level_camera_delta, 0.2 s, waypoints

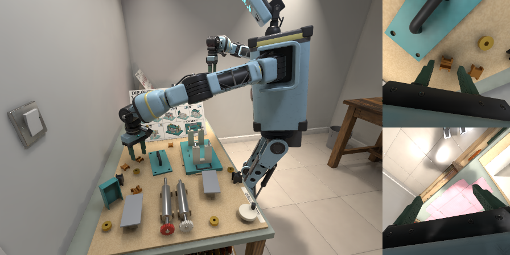R 145 215 1318, 0 100 0, -36 0 -93, 110. L -263 474 704, 1 100 0, -60 0 -80, 51. Base. Camera 1359, -1 43 90, 100 3 0

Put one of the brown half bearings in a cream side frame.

R500499500 L500514500500502501500 B500500500
